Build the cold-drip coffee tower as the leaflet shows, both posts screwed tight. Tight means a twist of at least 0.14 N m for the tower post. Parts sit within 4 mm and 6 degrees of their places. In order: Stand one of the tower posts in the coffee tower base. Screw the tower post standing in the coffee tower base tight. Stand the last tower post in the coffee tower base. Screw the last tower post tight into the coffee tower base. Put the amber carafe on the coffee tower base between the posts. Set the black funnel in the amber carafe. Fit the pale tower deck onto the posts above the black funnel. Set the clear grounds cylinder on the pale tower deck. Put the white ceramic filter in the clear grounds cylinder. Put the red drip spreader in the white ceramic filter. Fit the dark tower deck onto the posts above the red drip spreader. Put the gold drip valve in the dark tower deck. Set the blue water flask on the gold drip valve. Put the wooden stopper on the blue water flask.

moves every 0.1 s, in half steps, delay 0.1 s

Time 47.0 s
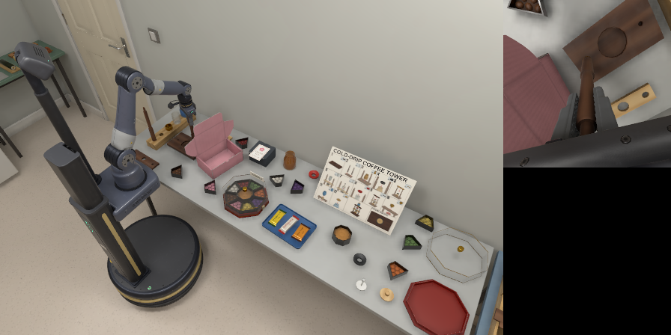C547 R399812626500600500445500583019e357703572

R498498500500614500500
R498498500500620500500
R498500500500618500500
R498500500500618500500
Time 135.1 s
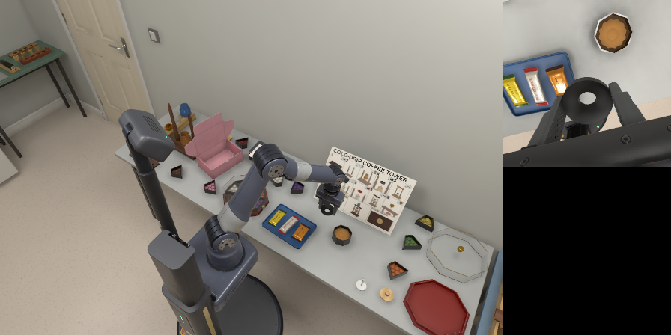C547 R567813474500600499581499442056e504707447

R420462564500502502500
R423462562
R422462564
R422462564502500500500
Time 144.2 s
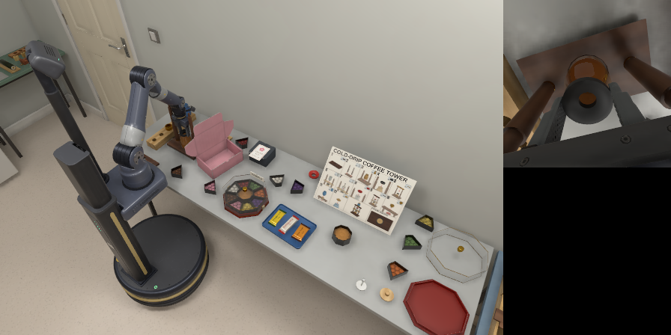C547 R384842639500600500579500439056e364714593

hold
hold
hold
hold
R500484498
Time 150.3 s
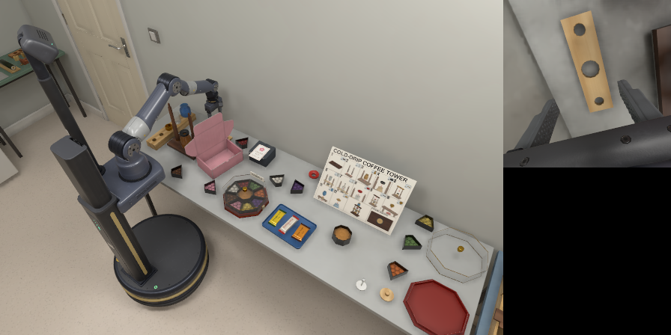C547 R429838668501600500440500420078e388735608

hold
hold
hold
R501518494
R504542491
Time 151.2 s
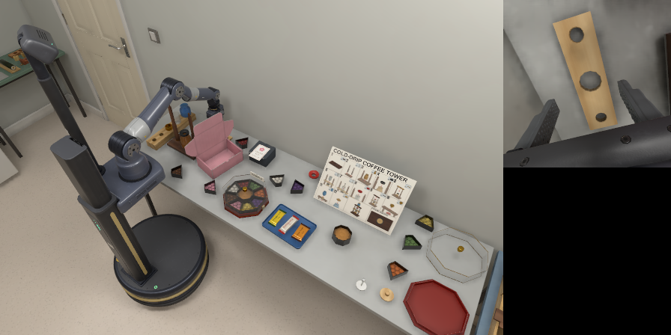C547 R430852666501600500440500420078e390743610

R504562491
R503550494
R500536498
R500524500
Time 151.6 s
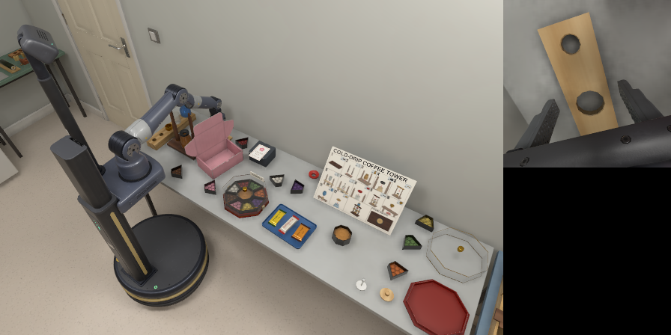C547 R431866664500600499439500421078e392753611

R498512498
hold
R500498498
hold
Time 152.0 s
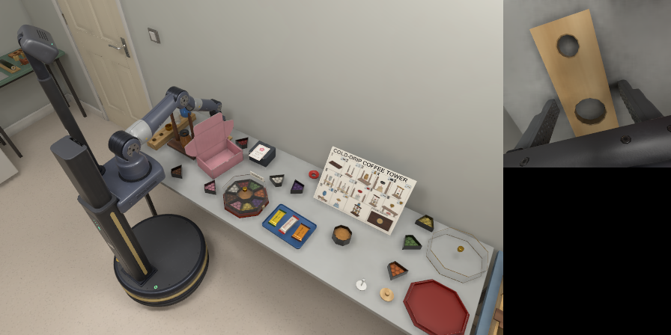C547 R431869664501600500439500421078e393756611

R500498498500500500471
hold
hold
hold
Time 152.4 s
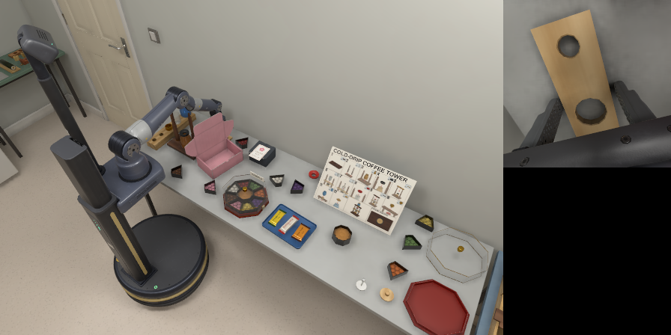C547 R431869664501600500439500421064e393756611

hold
hold
R498494500
R498470500
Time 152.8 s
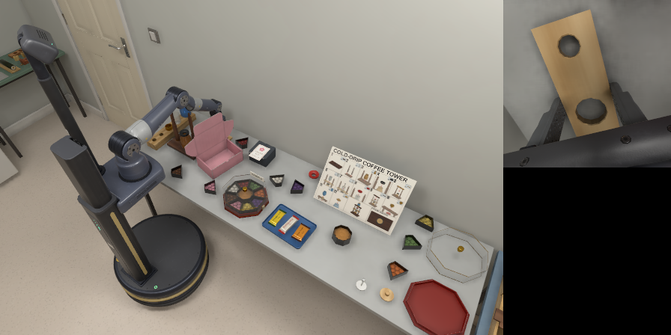C547 R431869664501600499439500421057e393756611

R500442498
R500414498
R500398498
R498390498
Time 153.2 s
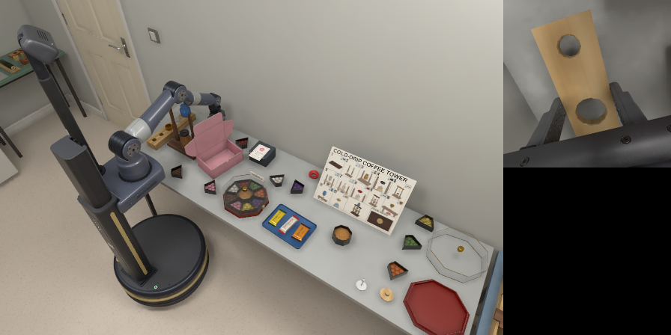C547 R431855664501600500439500421057e392747610

R498390498
R500390498
R500390498
R498388498
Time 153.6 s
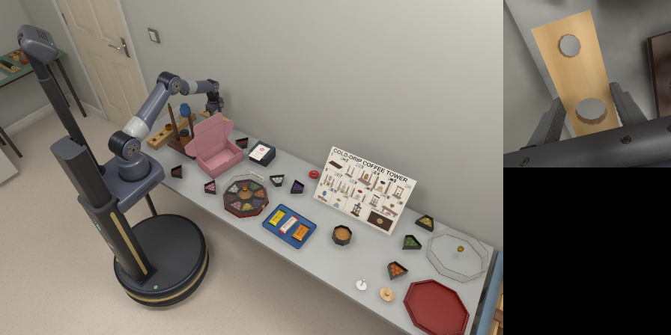C547 R431832664501600500439500421057e389731606

R498390498
R500392498
R498392498
R493398495
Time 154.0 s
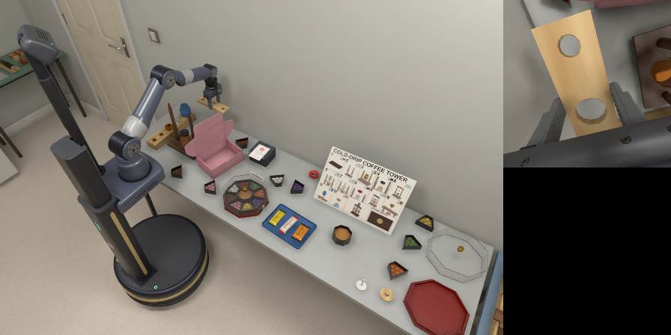C547 R431808664501600500439500421057e385719601

R483404491
R465424481
R446446473
R425466467
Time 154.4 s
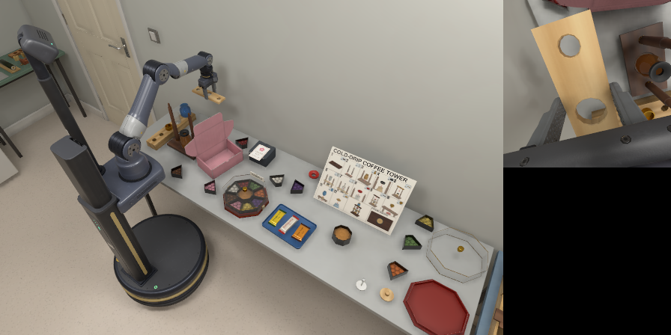C547 R426790661501600500439500421057e380709595

R410482460
R403490457
R401492454
R399492454
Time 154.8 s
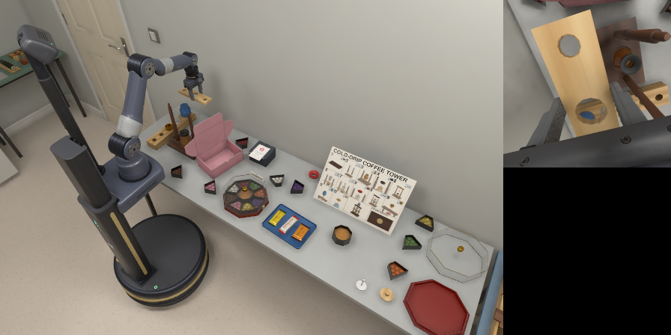C547 R406787653501600500439500421057e369696586

R399492454
R399492454
R401492454
R403492457
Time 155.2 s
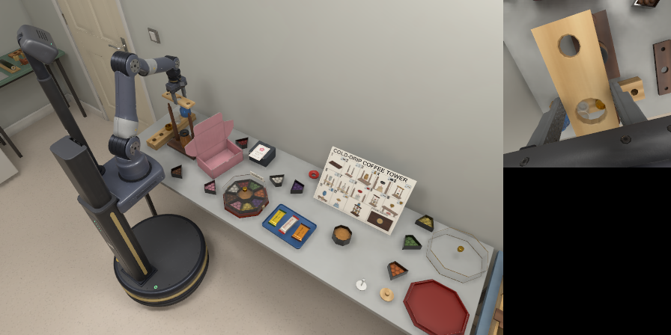C547 R385785644501600500439501421057e357687576

R403492457
R414492461
R429494466
R450496476
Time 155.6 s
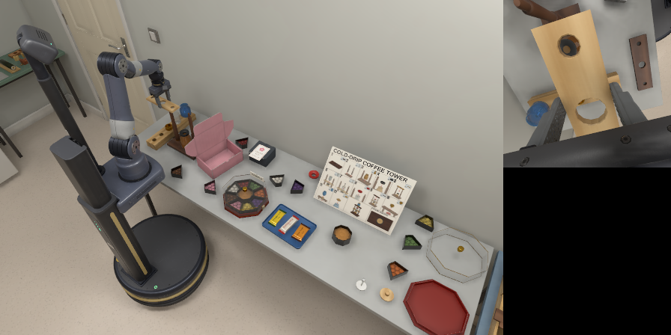C547 R365784635501600500439500421057e348681566

R467496483
R483498493
hold
hold
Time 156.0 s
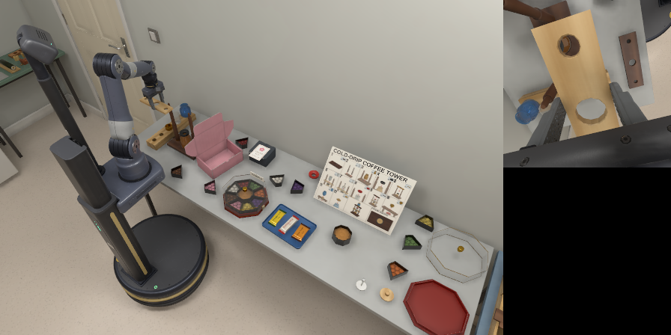C547 R359784632501600500439500421057e345680562

R502498498
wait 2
R502498498
R504498499
hold
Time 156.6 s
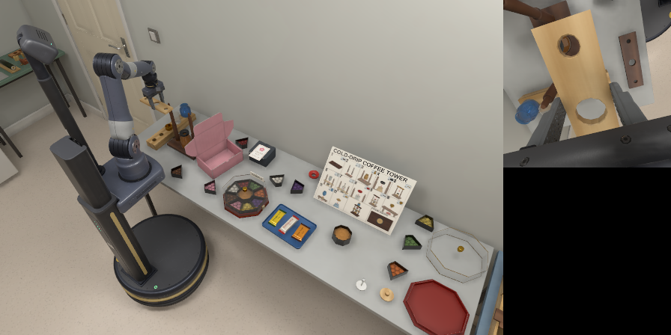C547 R359783632501600499439500421057e345680562

hold
hold
R528500501
R558502505
R584504508
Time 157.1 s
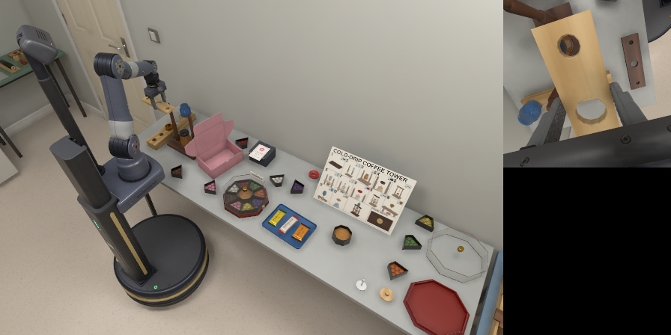C547 R363784633501600499439500421057e346680562

R596504511502498500500
R594508510
R582514508
R550528504
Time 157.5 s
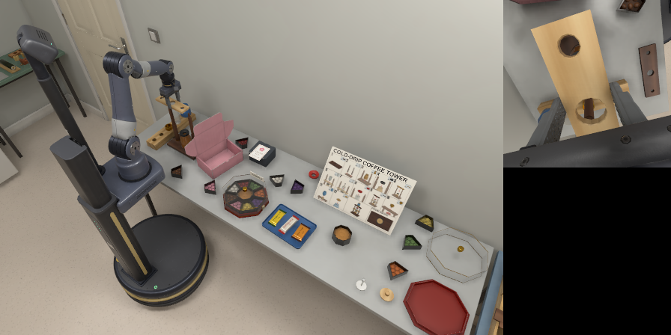C547 R383785635500600500440500420057e353682568

R520540502
R504546499
R500540498
R498534498
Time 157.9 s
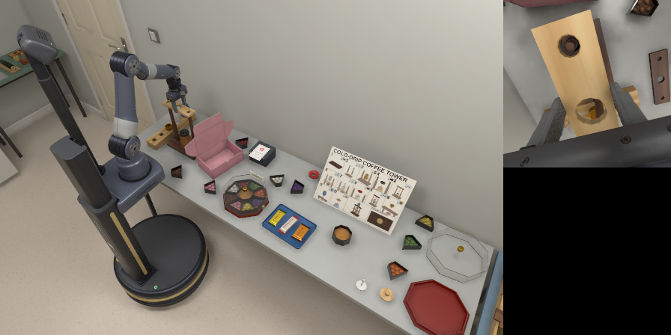C547 R387794636500600500440500420057e357685573

R498528498
R498524498
R500518500
R500510498
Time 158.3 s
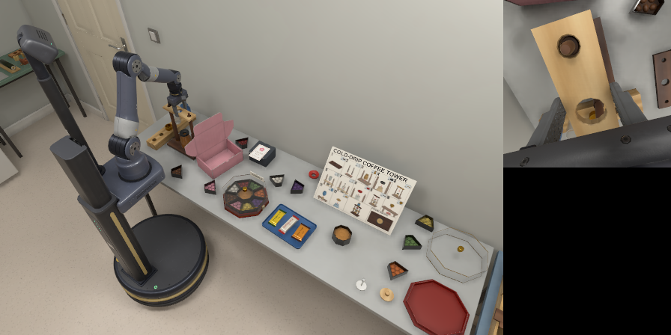C547 R387800636500600500440500420057e359687577

hold
hold
hold
R500520498
R500542498
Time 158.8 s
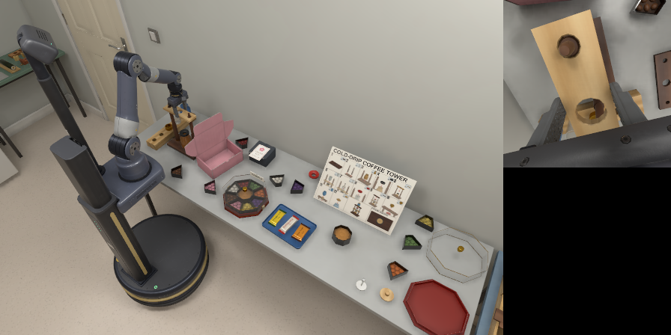C547 R387802636500600500440501420057e359688577

R500558498
R500566498
R500572500
R500570500
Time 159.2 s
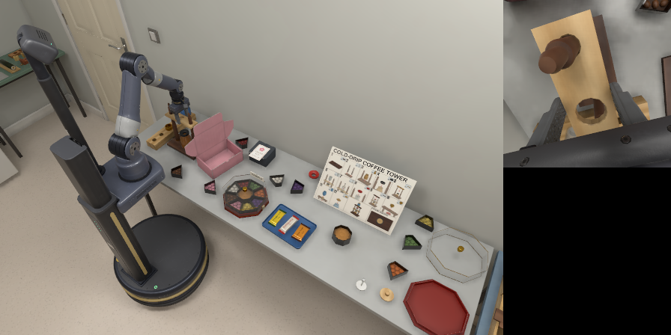C547 R387815636500600500440500420057e362692584

R500560498
R500550498
R500536498
R500524498
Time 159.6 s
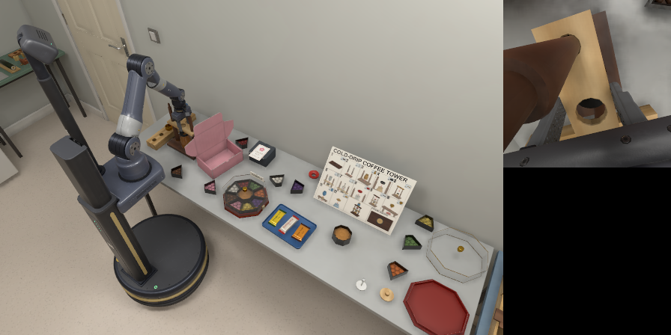C547 R387828636500600500440500420057e366699592

R500516498
R500514498
R500508498
hold
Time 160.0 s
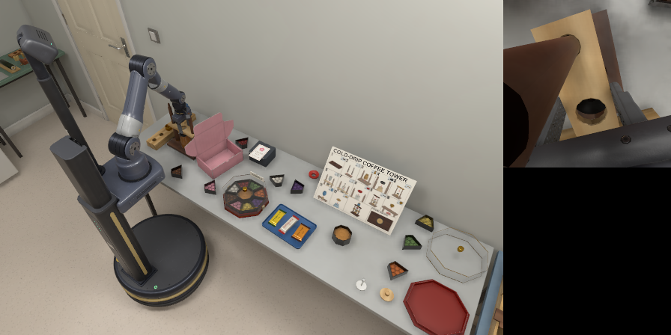C547 R387831636500600500440500420057e367701594

hold
R500506498500500500515
hold
hold
hold
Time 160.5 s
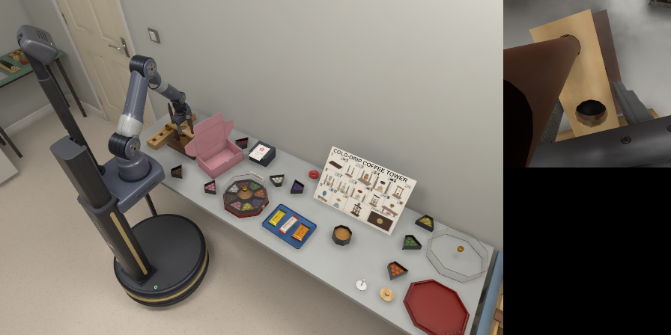C547 R387832636500600500440500420071e367702595

R498484498
R498460500
R499442506500494500500
R501436516500486500500
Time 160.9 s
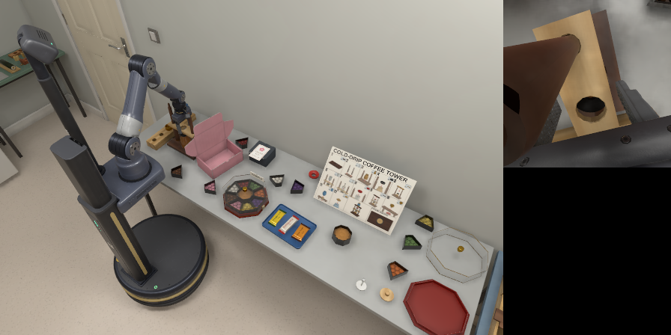C547 R387829636500600500440500420072e366700593

R502446533500474500500
R502466553500460500500
R502490574500448500500
R501508590500436500500
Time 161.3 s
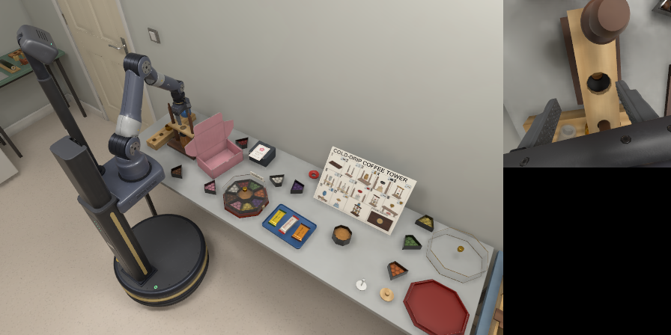C547 R387818643500600500456500410072e363697590

R495518591500430500500
R483522588500428500500
R470520582502428500500
R453520572502428500500
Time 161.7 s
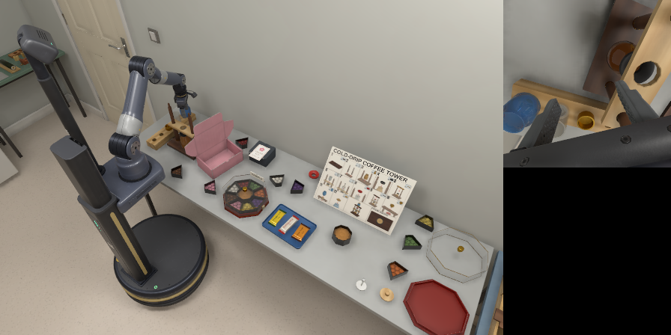C547 R386821663500600499505499400072e363707602

R439520563502430500500
R428520557500430500500
R429518549500436500500
R437516541502444500500
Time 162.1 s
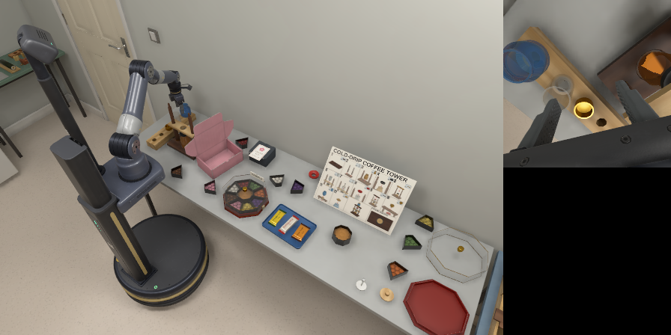C547 R373826678500600500555499416072e357717611

R452512529502458500500
R468506520500470500500
R482502511500482500500
R493500503
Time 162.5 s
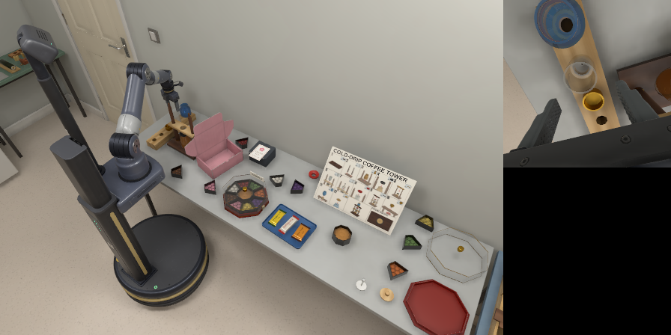C547 R362829685500600500579499439072e351722616

hold
R500498498
hold
R502508500
R505526505
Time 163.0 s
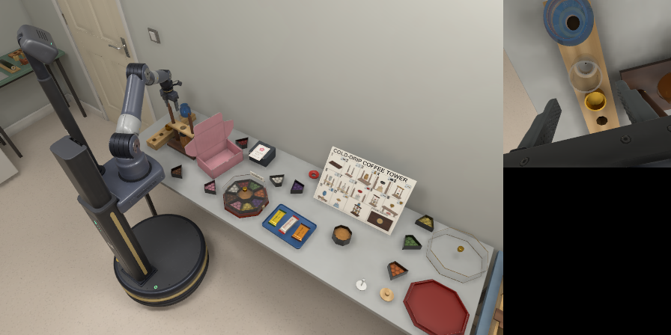C547 R361829686500600500581500442072e351723616

R507544507
R507554505
R504554503
R502550498
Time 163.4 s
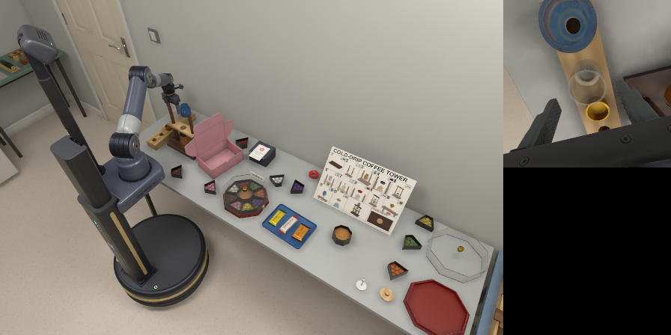C547 R362838688500600500581499442072e352729619

R500538498
R500528498
R500516498
R500506498
